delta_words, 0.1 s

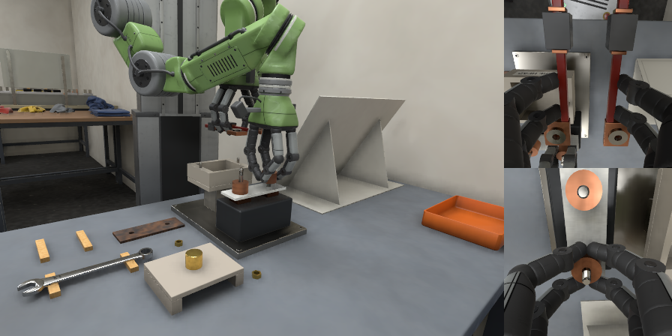R 41 157 575, 0 100 0, -63 0 78, 0, tips 19 -8 145, 18 7 145, -18 7 144, -18 -10 145. L -31 90 735, 0 100 0, 78 0 63, 52, tips 18 34 147, 18 -34 146, -18 -34 146, -18 34 146. Base. Camera 271, 1 25 97, 100 -5 0

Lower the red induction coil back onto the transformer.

R left 1 down 9 away 1 tipaway 0t499506497i500489495m500490496r500512495 L up 1 tipaway 0 close 15t500481496i500530490m500529491r500470490 B500500500
